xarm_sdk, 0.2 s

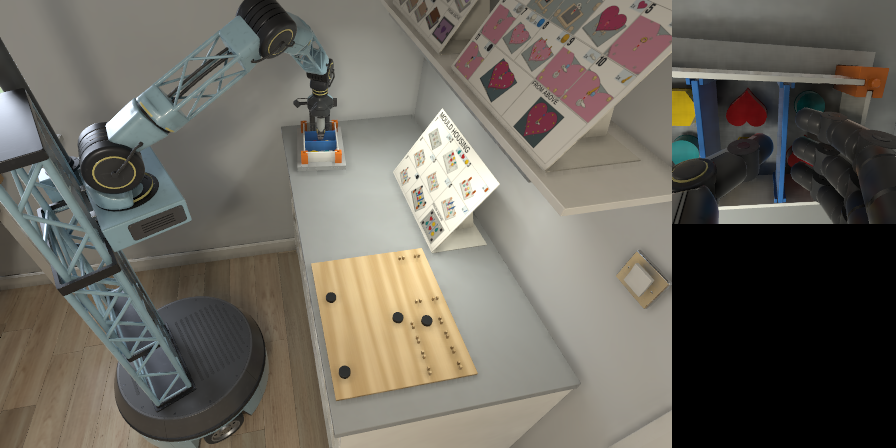R 818 225 70, 5 10 -99, 51 85 11, 18, tips 0 -23 176, 30 19 178, 0 18 178, -30 19 178. Camera 50 -967 966, 41 57 -71, 82 -57 1
arm.set_servo_cartesian([817.7, 224.6, 69.9, 173.6, -0.6, 149.2])
arm.set_gripper_position(100)
arm.move_thumb(0.0, -22.8, 175.8)
arm.move_index(30.3, 19.1, 178.2)
arm.move_middle(0.0, 18.4, 177.8)
arm.move_ring(-30.3, 19.1, 178.4)

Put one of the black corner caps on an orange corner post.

arm.set_servo_cartesian([817.6, 224.7, 69.9, 173.6, -0.6, 149.2])
arm.move_thumb(0.0, -21.3, 175.8)
arm.move_index(30.3, 19.9, 178.2)
arm.move_middle(0.0, 19.0, 177.8)
arm.move_ring(-30.3, 19.9, 178.4)
